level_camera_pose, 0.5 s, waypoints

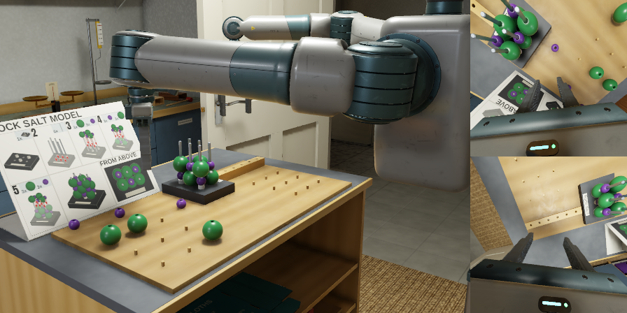R -3 287 1544, 0 100 0, -90 0 -44, 80. L -244 368 1244, 0 100 0, 14 0 -99, 44. Base. Camera 502, -1 27 96, 100 2 0
R499572636500600500410500456080 L439592561500600500514500401044 B500500500

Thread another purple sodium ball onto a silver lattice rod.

L423607541500600500516500401044
